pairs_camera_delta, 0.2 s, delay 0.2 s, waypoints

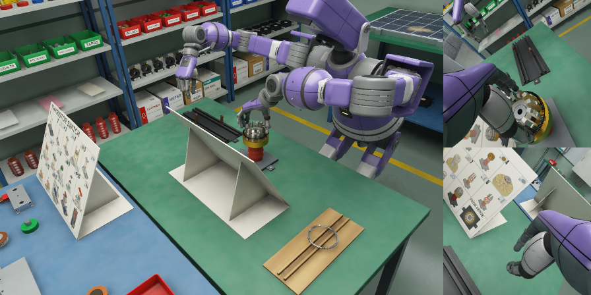R -121 -214 1337, 8 81 58, -42 55 -72, 11, tips 15 29 124, 15 66 126, 7 44 74, -10 40 66. L 123 -75 1206, 7 81 58, 74 35 -58, 76, tips 15 -2 125, 21 -93 126, 4 -92 125, -13 -92 122. Base. Camera 794, -7 -81 -58

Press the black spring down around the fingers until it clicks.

R: position x=+0 y=+0 z=+0 rotation rx=+0.1 ry=+0.2 rz=+0.1 grip=+1 thumb thumb_x=+0 thumb_y=+0 thumb_z=+0 index index_x=+0 index_y=+0 index_z=+0 middle middle_x=+0 middle_y=+0 middle_z=+0 ring ring_x=+0 ring_y=+0 ring_z=-1 | L: position x=+2 y=+13 z=+9 rotation rx=-0.1 ry=+0.5 rz=+0.1 grip=-1 thumb thumb_x=+0 thumb_y=+0 thumb_z=+0 index index_x=+0 index_y=+2 index_z=+0 middle middle_x=+0 middle_y=+1 middle_z=+0 ring ring_x=+0 ring_y=+0 ring_z=+0
